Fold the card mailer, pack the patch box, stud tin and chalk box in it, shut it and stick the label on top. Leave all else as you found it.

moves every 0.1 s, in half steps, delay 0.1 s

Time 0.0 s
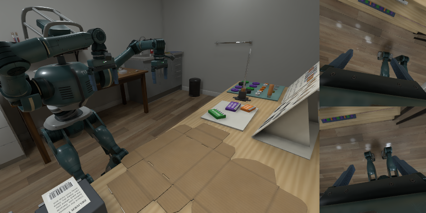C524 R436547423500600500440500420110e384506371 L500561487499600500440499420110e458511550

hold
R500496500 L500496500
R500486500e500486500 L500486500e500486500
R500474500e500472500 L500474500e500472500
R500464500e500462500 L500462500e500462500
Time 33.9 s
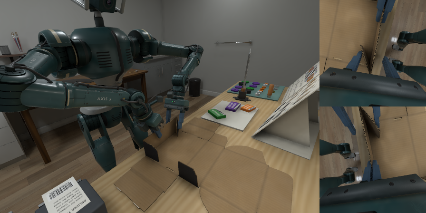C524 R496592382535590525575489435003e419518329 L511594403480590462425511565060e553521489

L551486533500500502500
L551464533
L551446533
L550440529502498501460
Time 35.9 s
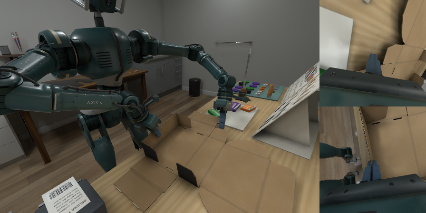C524 R495590381541585533574490434003e412518327 L567599398484590460440459431000e554520486

L466472463493500506500
R500504502498500500500 L469464464489502507500
R505506505495498503500 L463466460490502509500
R510508508491498506500 L456476455494502508500
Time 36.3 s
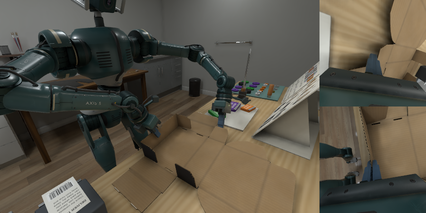C524 R494590381540586532574490433003e412518327 L561595390481588456442454433000e554520482

R508512508490498509500 L458488453497500503500
R504510507491498506500 L460502454e497498462
R501504504495498503500e517492504 L460512456e495500462
L465522459e492510459
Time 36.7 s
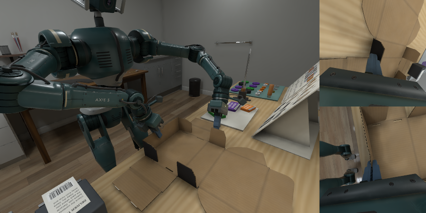C524 R496592382536589526574489434003e418518328 L553592380478586454443450434000e553520476

L471532466e490516466
L474534469e488522468
L477532473e489518470
L491510488
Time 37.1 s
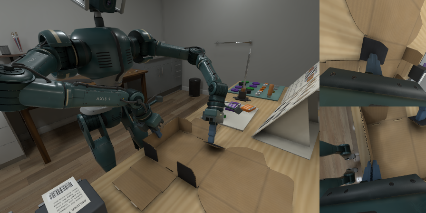C524 R496592382536590526574489434003e418517329 L546598373478586454443450434000e551523468

L512476516
L531454536
L540448544
L537456542504502499540
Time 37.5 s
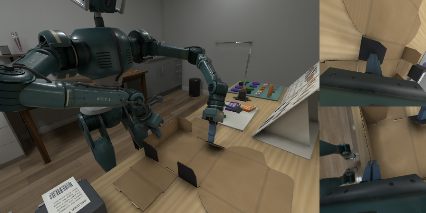C524 R496592382536590526575489434003e418517329 L547595375478586454443450434000e552521471

L536466537512502499540
L528472520530504497540e499464469
L514472499554508493538e483454403
L504470485564510493500e464456361
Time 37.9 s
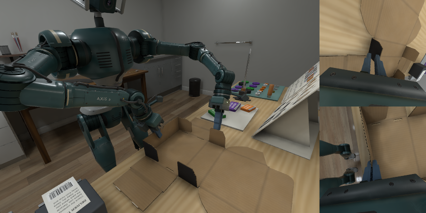C524 R496592382536590526575489434003e418517329 L554587382479589459442455432012e553516473

L502470481564508493500e443472360
L501472485556506493500
L498480490535504493500
L499492496514502497500
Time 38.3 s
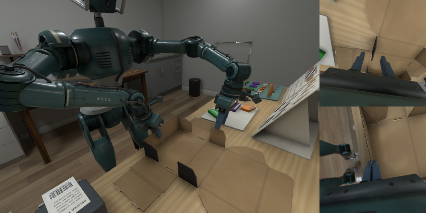C524 R496592382536590526575489434003e419517329 L556581379483598508435494424046e543510445

hold
hold
hold
hold
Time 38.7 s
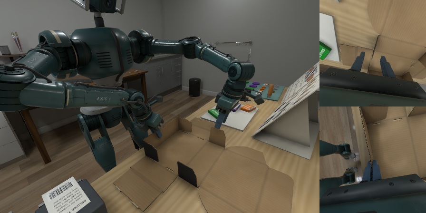C524 R496592382536590526575489434003e418517329 L556580379484598513434500425046e540510441

hold
L498500499
hold
hold
hold
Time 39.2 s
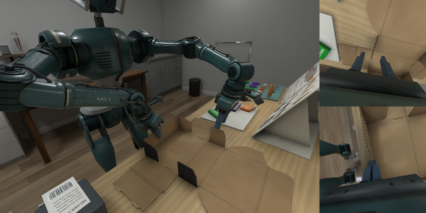C524 R496592382536590526575489434003e419517329 L555580378484598514434500425046e540510441

L496526499500502500485
L491550498
L489562498
L491556498500502500464
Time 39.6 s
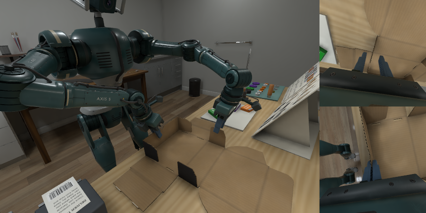C524 R496592382536590526575489434003e419517329 L554587378484598514434500425032e539513440

L496536499
hold
hold
hold
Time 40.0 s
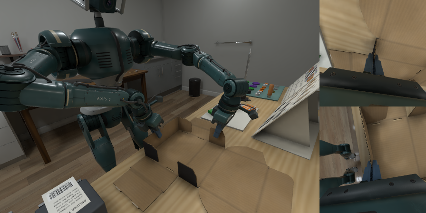C524 R496592382536590526575489434003e419517329 L553593378484598514433500426003e538518438

hold
hold
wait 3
L500500500500500498500
L499496502491502488500
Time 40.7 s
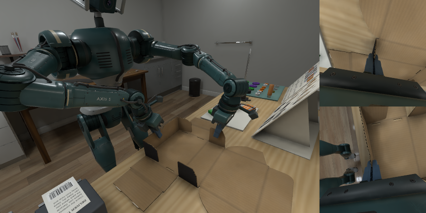C524 R496592382536590526575489434003e419517329 L553593378484598514434500425002e538518438

L496492507482502478500e544458555
L492492510477502473500
L492492510474502471500
L490492511474502471500
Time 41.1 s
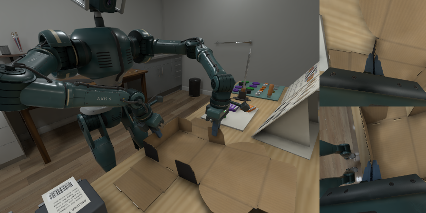C524 R496592382536590526575489435003e419517329 L551591379500600501434500425003e545511448

L490494511475502473500
L490496511476502471500
L488496511476502471500e508470523
L488496511476502471500e507480521
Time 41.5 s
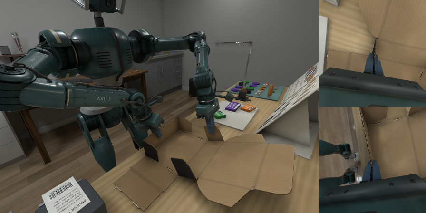C524 R496592383535590526575489435003e419517329 L549590382520596482434500425003e549505458

R500500498498500500540 L488498511477502473500e507494519
R501502498498500500540 L488502511477502473500e506504515
R500498498500500500540 L488502509477502473500e505510511
R494468491500500500537 L491500504485502481500
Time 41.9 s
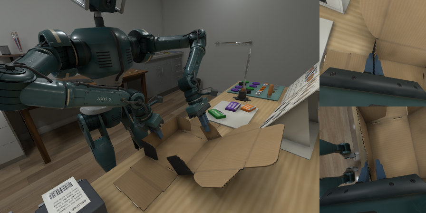C524 R496593382535590526575489435018e419517329 L547590384536588468434500425002e551502462

R485438481500502502500 L496500501494502491500
R490434466500514508500
R499448455500528516500 L502500500
R517470442501548529500
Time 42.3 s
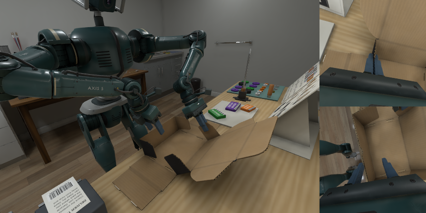C524 R494581377533591524571493430055e414511327 L545590385542582462433500426002e551504462

R528490431501566539500
R535498425502576543500e560480518 Le500502500
R535500424503578545500e567484523
R535498425501578545500e571492528
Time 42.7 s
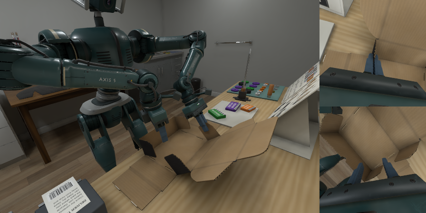C524 R500579362515598513528509404055e422506329 L545590385542582462433500426002e551504462

R534496430500576543500e572496534
R531498435502570541500
R532496437501566539500
R526496448500558533485
